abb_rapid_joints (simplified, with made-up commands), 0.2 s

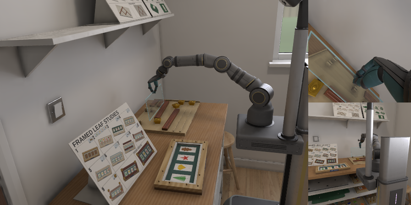R joints 19 49 26 48 -20 50 2, 688 -52 195, 0 0 -100, 100 -2 0, 0, tips 12 33 104, 17 42 105, 3 43 105. Torso joints 558. Base. Camera 170 1364 702, 32 -88 -36, -95 -32 -7
MoveAbsJ [18.6,48.7,25.9,47.8,-20.3,49.8,2.0], v10, fine, tool0;
g_MoveTo 0.0;
Set_thumb [12.2,32.7,104.3];
Set_index [16.9,41.9,105.3];
Set_middle [3.3,43.0,104.7];
Set_torso [558.4];
Set_base [0.0,0.0,0.0];

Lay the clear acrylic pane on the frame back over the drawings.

MoveAbsJ [20.0,45.9,28.4,52.1,-19.5,50.5,-3.5], v100, fine, tool0;
Set_thumb [14.5,48.1,98.2];
Set_index [17.0,31.8,101.0];
Set_middle [3.7,38.6,102.3];
Set_base [0.0,0.1,0.0];
